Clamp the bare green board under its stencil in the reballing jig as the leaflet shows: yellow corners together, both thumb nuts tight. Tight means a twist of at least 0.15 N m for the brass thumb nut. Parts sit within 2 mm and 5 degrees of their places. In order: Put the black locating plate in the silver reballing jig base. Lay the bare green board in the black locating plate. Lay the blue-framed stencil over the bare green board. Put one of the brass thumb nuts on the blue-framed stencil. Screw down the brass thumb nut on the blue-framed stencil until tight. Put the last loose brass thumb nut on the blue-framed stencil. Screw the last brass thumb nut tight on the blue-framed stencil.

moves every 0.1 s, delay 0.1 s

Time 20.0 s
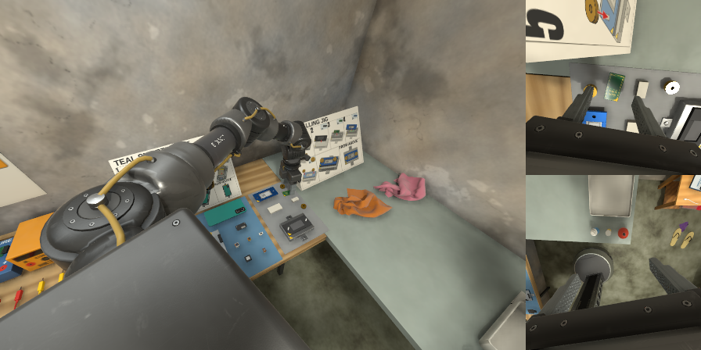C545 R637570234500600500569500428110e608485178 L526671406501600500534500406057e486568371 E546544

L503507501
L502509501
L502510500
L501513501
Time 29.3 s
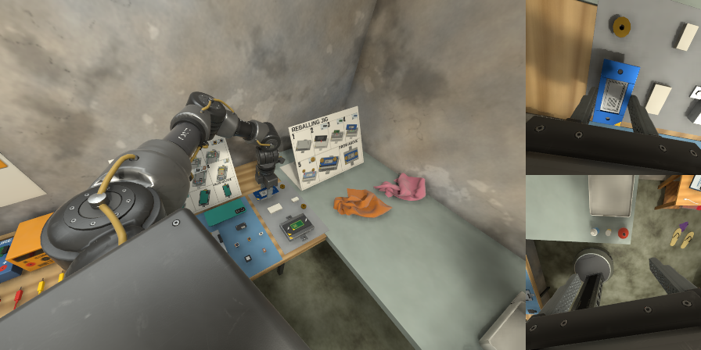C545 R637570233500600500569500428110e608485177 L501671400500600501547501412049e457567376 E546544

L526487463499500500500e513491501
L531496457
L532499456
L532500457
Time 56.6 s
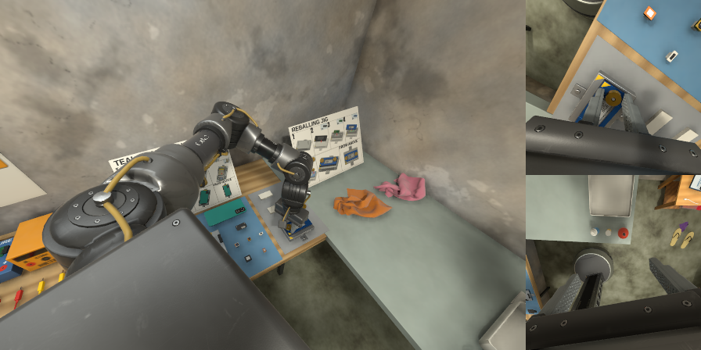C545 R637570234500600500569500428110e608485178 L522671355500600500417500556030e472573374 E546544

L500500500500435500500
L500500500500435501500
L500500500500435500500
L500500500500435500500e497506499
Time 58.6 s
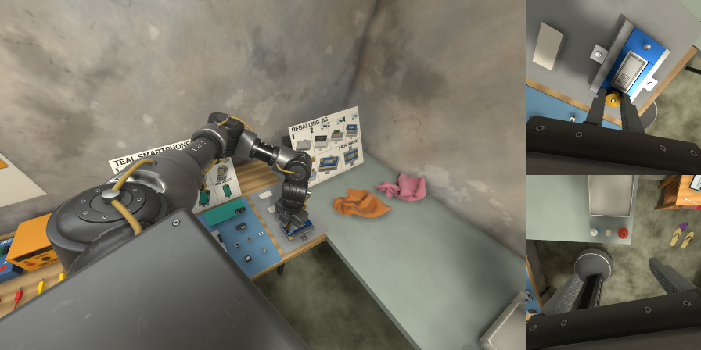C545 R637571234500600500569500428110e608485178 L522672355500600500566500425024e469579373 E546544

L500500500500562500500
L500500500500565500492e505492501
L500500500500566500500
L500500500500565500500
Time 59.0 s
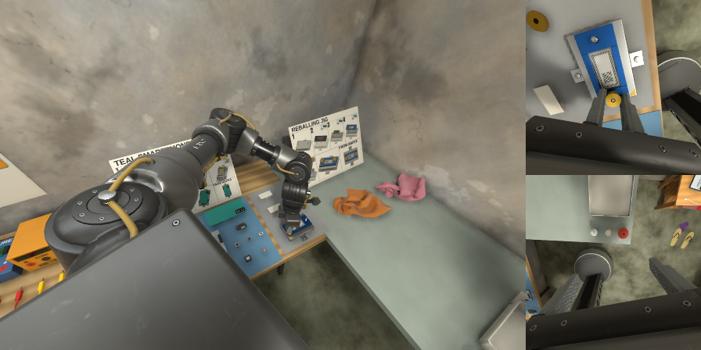C545 R637571234500600500569500428110e608485178 L522672355500600500487500401023e470576374 E546544

L500500501500564500500e506490501
L500500501500564500500
L500500501500565500500
L500500501500565499500e505489501
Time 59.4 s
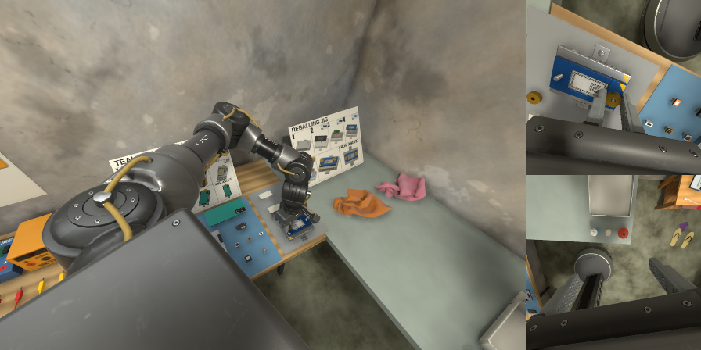C545 R637571234500600500569500428110e608485178 L522672355500600499415499448023e473572374 E546544

L500500501500565499500
L501500501500565499500
L501500501501566499500
L501500501501564499500e507488500
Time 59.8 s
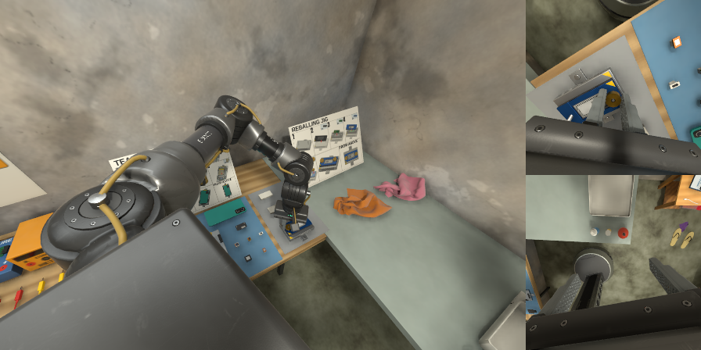C545 R637570234500600500569500428110e608485178 L521671355500600499406500534023e475568374 E546544

L501500501500565499500
L501500501500565500500
L501500501500565500500e502496500
L502500501500565499500
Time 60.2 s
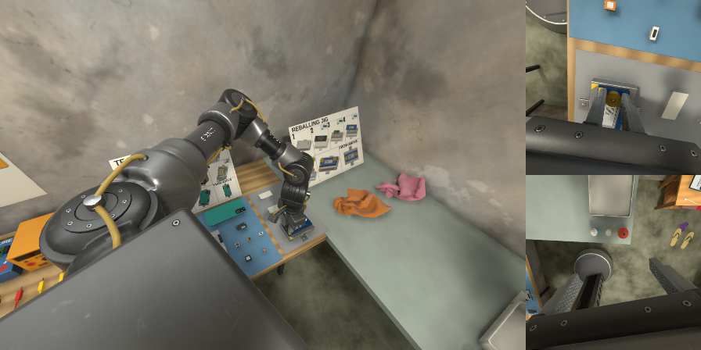C545 R637571234500600500569500428110e608485178 L521672355499600499469500595023e477564374 E546544

L502500501500565499500e499501500
L502500500500566499500e499502500
L502500500500565499500
L502500500500565499500e499502500
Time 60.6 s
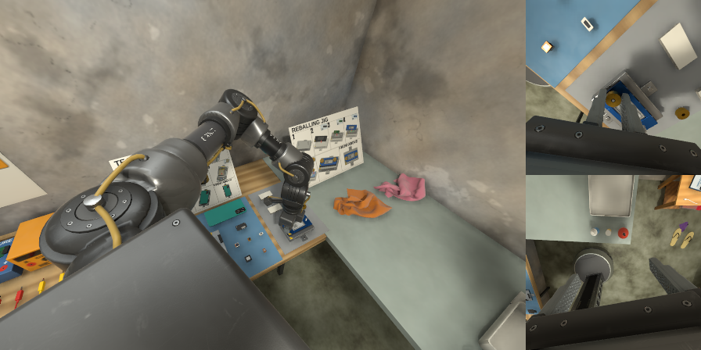C545 R637571234500600500569500428110e609485178 L521672355500600500555500584023e478564374 E546544

L502500500500564499500
L501500500500560499500
L501500500500540500500
L501500500500517500500
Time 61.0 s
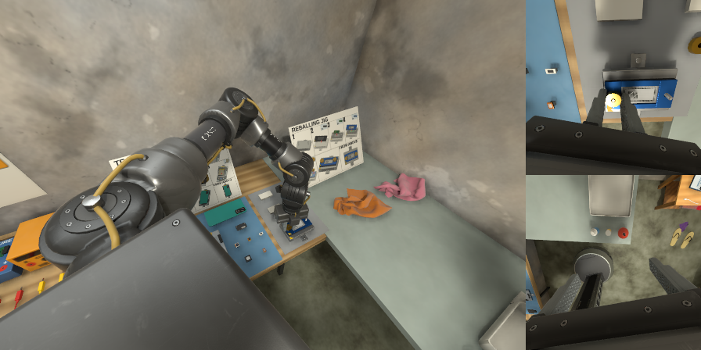C545 R637571234500600500569500428110e609485178 L521672355500600500599500514023e478563374 E546544

hold
hold
hold
L501500500500491500514
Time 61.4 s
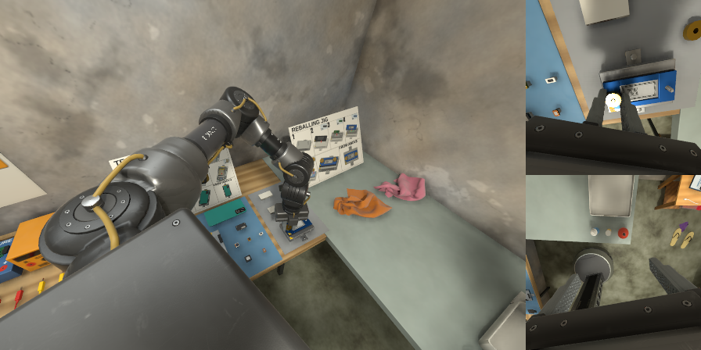C545 R637571234500600500569500428110e609485178 L521672355500600500600500507023e479563374 E546544

L501500500500481500507
L501500500500463500500
L501500499500446500500
L499500499500437500500
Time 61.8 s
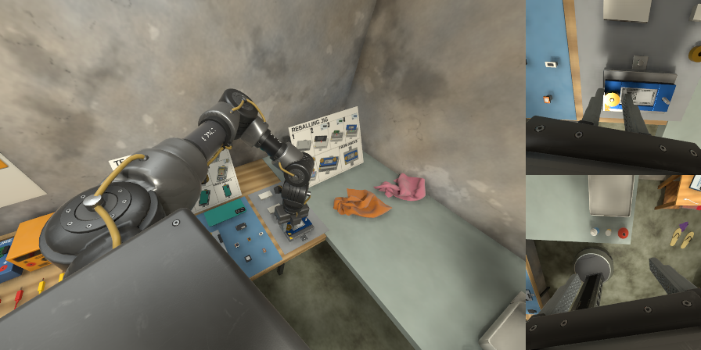C545 R637571234500600500569500428110e608485178 L522672355500600500591500541030e478564374 E546544

L499500500500436500500
L499500500500435500500e495508500
L500500500500435500500
L500500500500436500500
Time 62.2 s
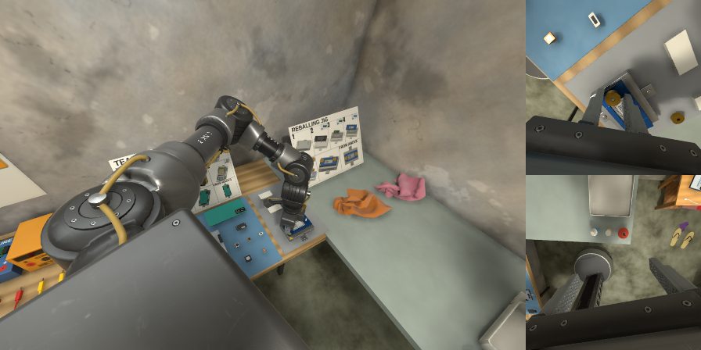C545 R637571234500600500569500428110e609485177 L522672355500600500525500597030e475568374 E546544

L500500500500435500500
L500500500500435500500
L500500500500435500500e497507499
L500500500500435500500
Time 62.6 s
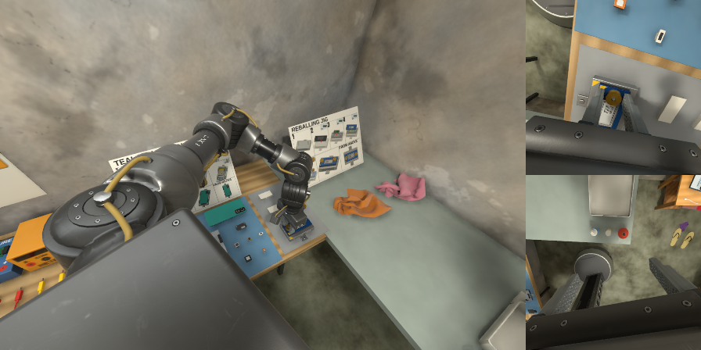C545 R637571234500600500569500428110e608485178 L522672355500600500440501580030e472572374 E546544

L500500500500436501500
L500500500500435501500
L500500500500435500500
L500500500500435500500
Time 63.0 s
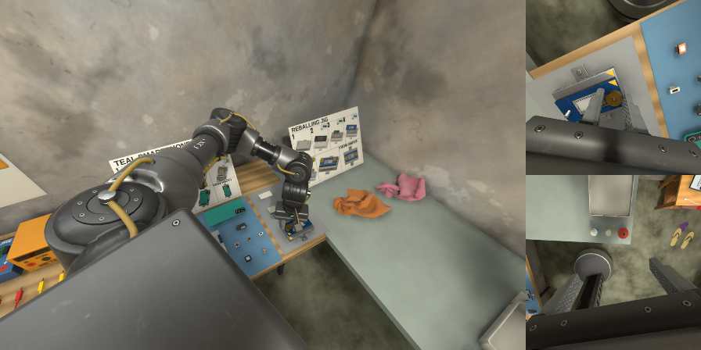C545 R637571234500600500569500428110e608485178 L522672355500600500400500502030e471576373 E546544

L500500500500436500500e497506499
L500500500500435500500e500501500
L500500499500435500500e501497501
L500499499500436500500
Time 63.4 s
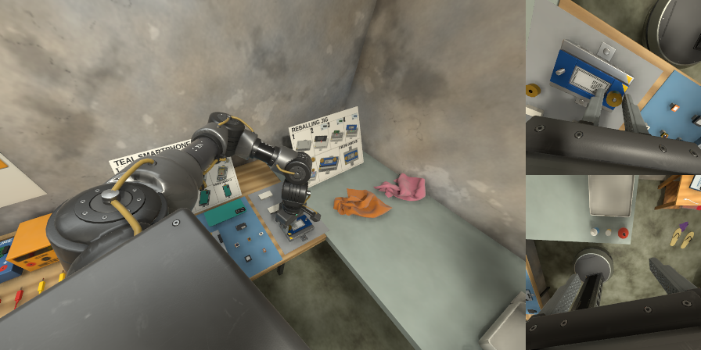C545 R637571234500600500569500428110e609485177 L522672355500600500436500423030e469578373 E546544

L500499500500436501500e499501500
L499500500499434501500e501498500
L500500500500434500500
L500500500500435500500
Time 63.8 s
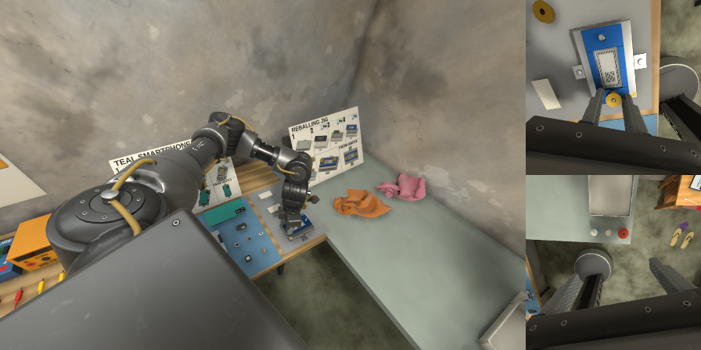C545 R637571234500600500569500428110e608485178 L522672355500600500520500402030e470578373 E546544

L500500500500439500500e497506499
L500500500500461500500
L500500500500483500500
hold
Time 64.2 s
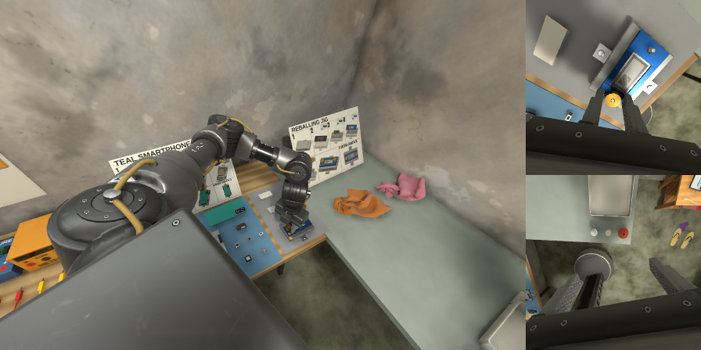C545 R637571234500600500569500428110e608485178 L522672355500600500577500437030e469580373 E546544

hold
L500500500500508500470
L500500500500518500500
L500500500500535500500
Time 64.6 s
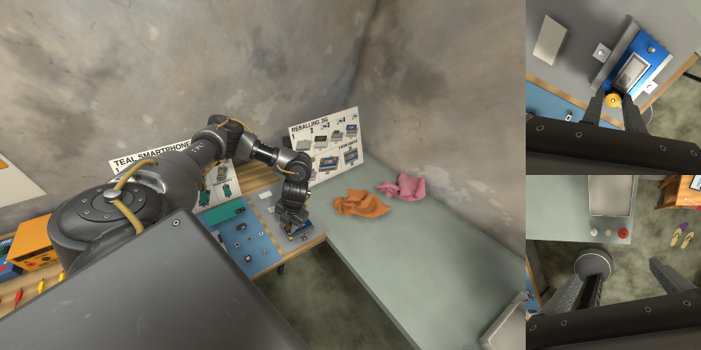C545 R637571234500600500569500428110e608485178 L521672355500600500574500432024e469580373 E546544

L500500500500549500500
L500500500500556500500e503491502
L500500500500557499500
L500500500500558499500
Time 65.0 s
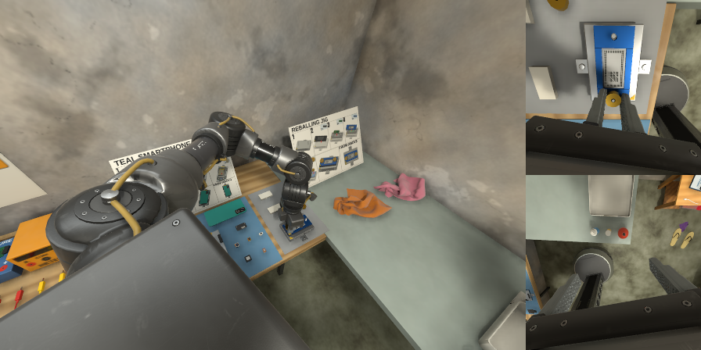C545 R637571234500600500569500428110e608485178 L521672355500600500507500400023e470577373 E546544

L500500500500559500500
L500500501500559500500e505492501
L500500501500559500500
L500500501500558500500
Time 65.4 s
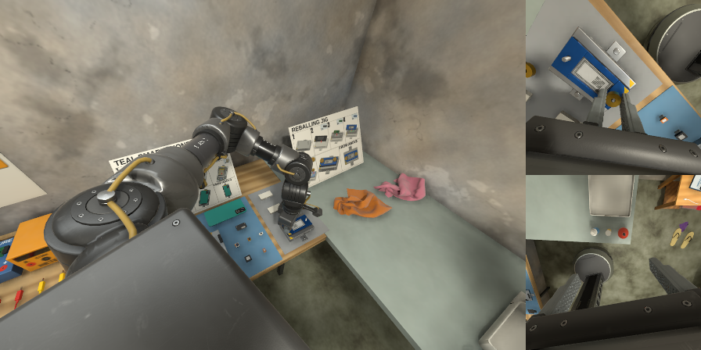C545 R637571234500600500569500428110e609485178 L522672355500600499440500420023e471575374 E546544

L500500501500558500500e505490501
L500500501500558500500
L500500501501558500500
L501500501501559499500
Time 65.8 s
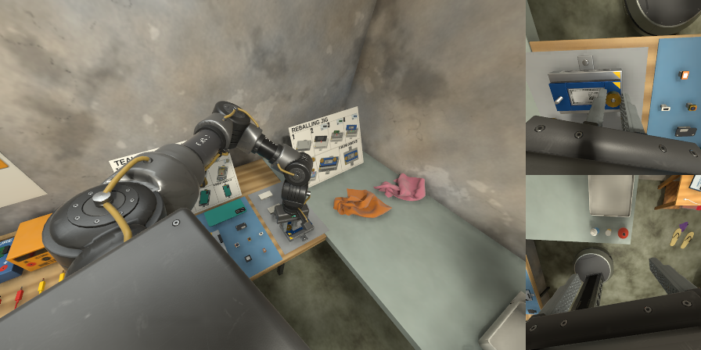C545 R637571234500600500569500428110e609485178 L521672355500600499401500488023e473572374 E546544

L501500501500559499500e504490501
L501500501500559499500
L501499501500556500500
L501499501500547500500
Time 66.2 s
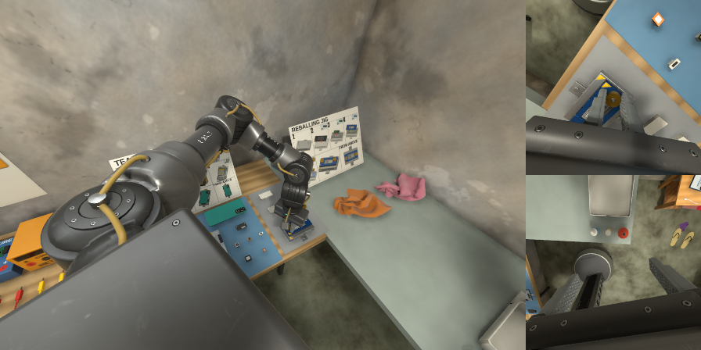C545 R637571234500600500569500428110e609485178 L521672355500600499423500564023e475568374 E546544

L501499501500538499500
L501499501500533499500e504492500
L500499500500531499500
L500499500500531500500
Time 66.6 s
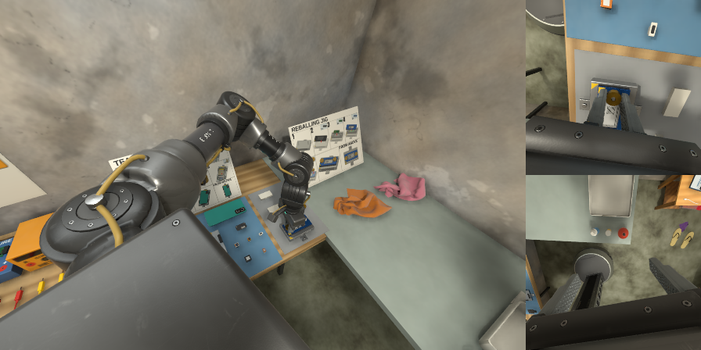C545 R637571234500600500569500428110e608485178 L522672355500600499467501594022e476566374 E546544

L500499500500531500500
L500499500500531500500
L500500500500531500500e499502500
L500499500500531500500
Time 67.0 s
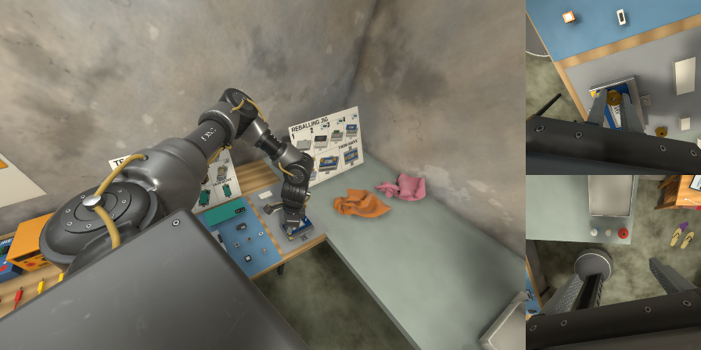C545 R637571234500600500569500428110e608485178 L522672355500600499509501600022e478564374 E546544

L500499501500531500500
L500499501500531500500
L500500501501530499500
L500500500500496500500
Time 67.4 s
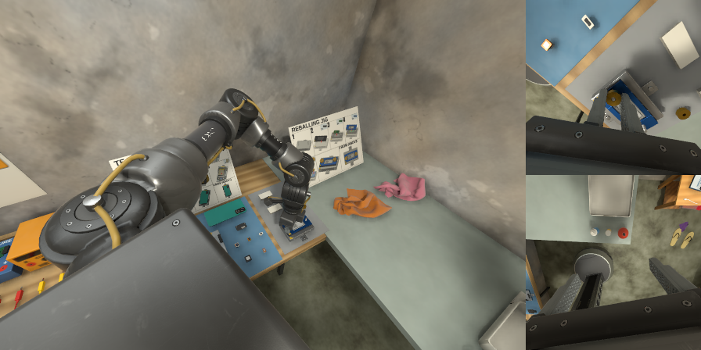C545 R637571234500600500569500428110e608485178 L522672355500600499549501587022e478564374 E546544

hold
hold
hold
hold
L500500500500506500500
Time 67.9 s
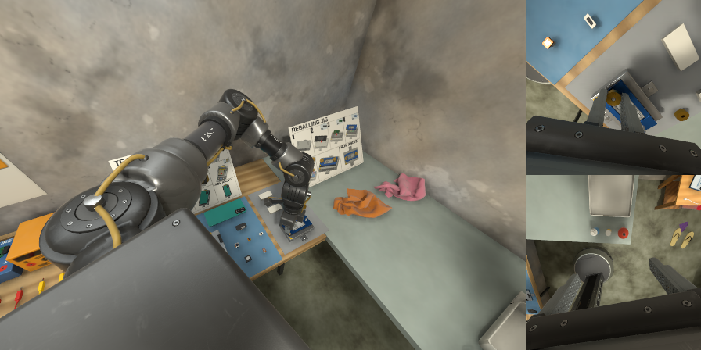C545 R637571234500600500569500428110e608485178 L522672355500600499542501591022e478564374 E546544

L500500500500512500500
L500500500500511500500
L500500500500506500500
hold
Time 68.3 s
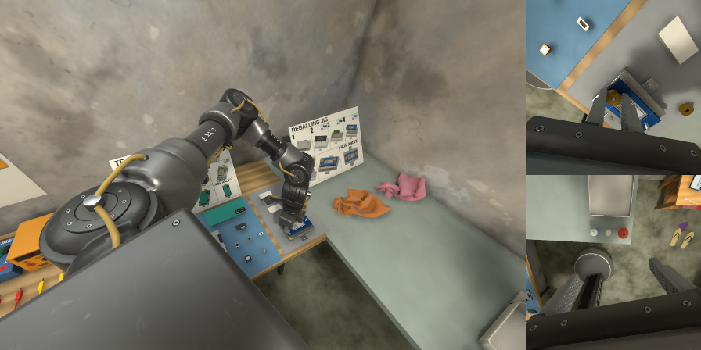C545 R637571234500600500569500428110e608485178 L522672355500600499551501586022e478564374 E546544

hold
L500500500500501500517
hold
hold
hold
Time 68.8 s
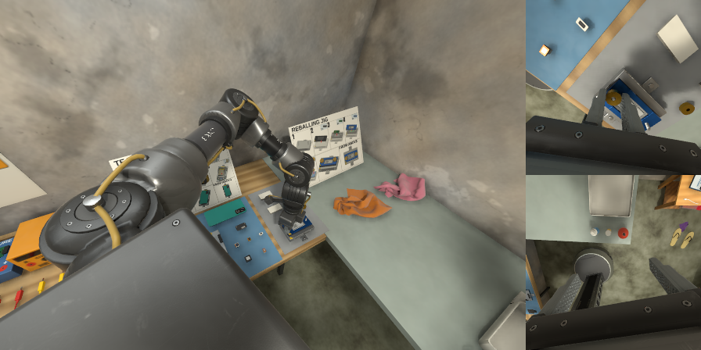C545 R637571234500600500569500428110e608485178 L522672355499600499551501586031e478564374 E546544

L500498501
L501491503500499500500
L504483508500495500500
L511484516500477500500
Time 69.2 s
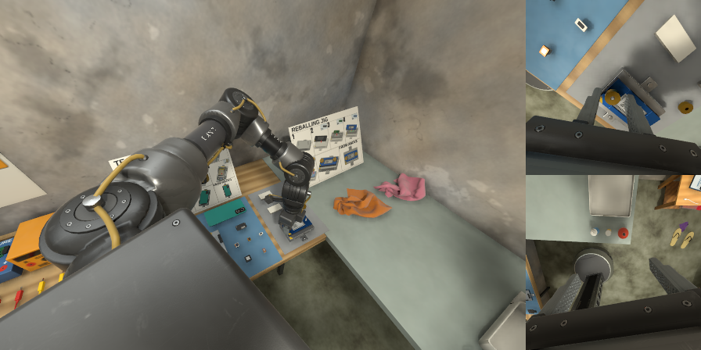C545 R637571234500600500569500428110e608485178 L522671355499600499551501586039e478563374 E546544

L517489525500458500500e504497499
L519496528500445500500e506503498
L518499527500442500500
L516501525501442500500
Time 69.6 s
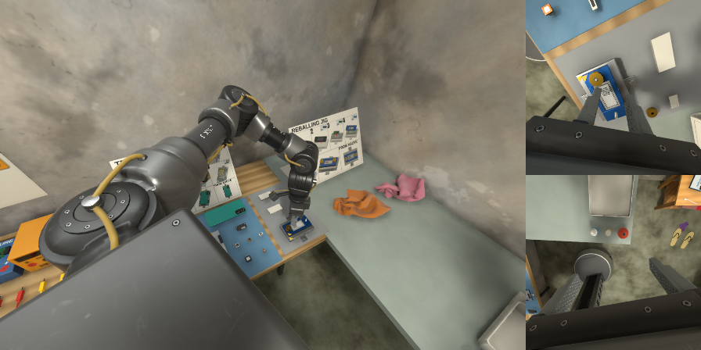C545 R637572234500600500569500428110e609485178 L528667364500600499505501600039e479562374 E546544

L516500524501441500500
L516499524501441500500
L516500524500441500500
L517501526500442500500
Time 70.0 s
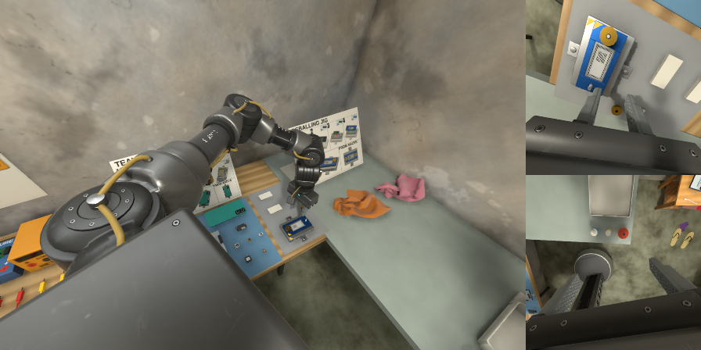C545 R637572234500600500569500428110e609485178 L534667373500600499431501572039e481567373 E546544

L517503526501446500500
L513506520501458500500
L509508513501472500500
L504506506500486500500
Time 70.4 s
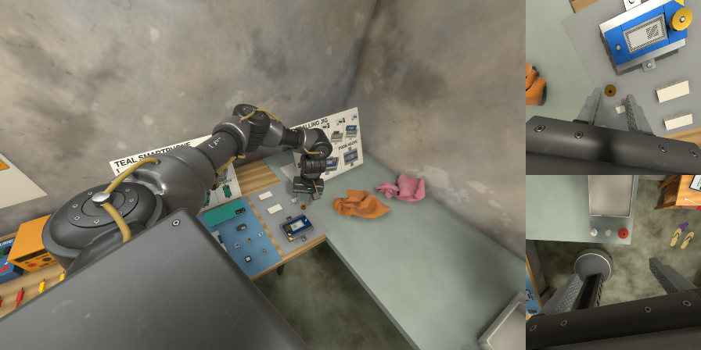C545 R637572234500600500569500428110e609485177 L540668383500600500400500507039e487572370 E546544

L502502502500495500500
hold
hold
hold
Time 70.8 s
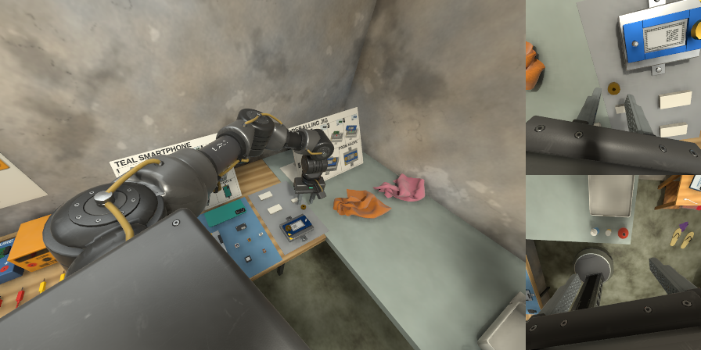C545 R637572234500600500569500428110e609485178 L542670385500600500400500495039e489574369 E546544

L499506501500502500497
L498512501500504500500
L498518501500505500507
L499519501501505500500
